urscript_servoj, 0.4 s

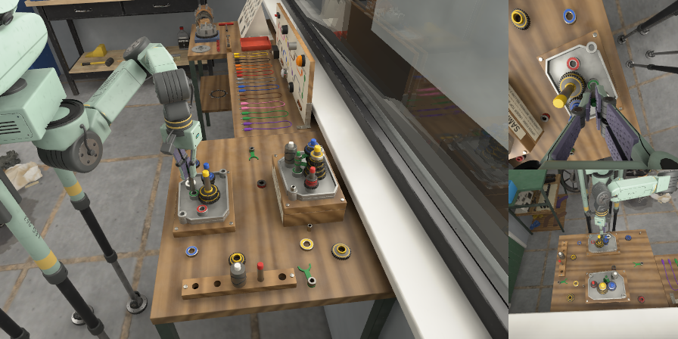R joints -65 104 64 137 61 97 37, 511 -42 133, 0 0 -100, -91 42 0, 6. Torso joints 618. Base. Camera 602 -745 708, 9 76 -65, 99 -15 -3
servoj([-1.1264, 1.8197, 1.1104, 2.3886, 1.0656, 1.6870, 0.6536])
rq_move(242)
set_torso([0.618])
set_base([0.000, 0.000, 0.0000])

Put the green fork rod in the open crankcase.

servoj([-1.1246, 1.8092, 1.1354, 2.4022, 1.0902, 1.6738, 0.6487])
rq_move(254)
